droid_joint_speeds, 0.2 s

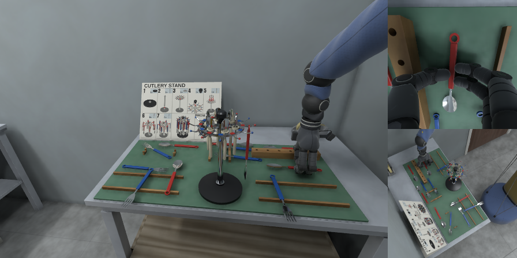R joints 80 54 -123 74 -49 4 -62, 739 -605 14, 0 0 -100, -100 6 0, 7, tips 0 -16 158, 15 14 160, -15 14 160. Torso joints 895. Base. Camera 76 -320 504, 88 16 -44, 15 -99 -5

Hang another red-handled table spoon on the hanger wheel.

[0.09, 0.07, 0.02, 0.10, -0.09, -0.02, 0.00, 1.00, 0.000, 0.000, 0.000, 0.000, 0.000, 0.000, 0.000, 0.000, 0.000, 0.000, 0.000, 0.000, 0.00]
